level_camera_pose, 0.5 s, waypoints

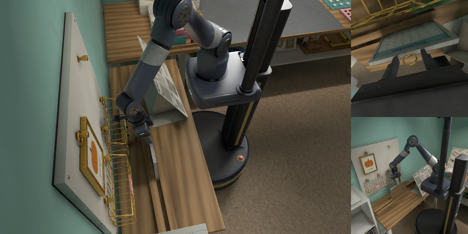R -113 919 564, 22 97 5, -23 0 97, 56. Base. Camera 1136, 0 81 58, 100 0 0
R472730391522597505477500597056 B500500500

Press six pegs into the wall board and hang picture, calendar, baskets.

R472730391521598505477500597011
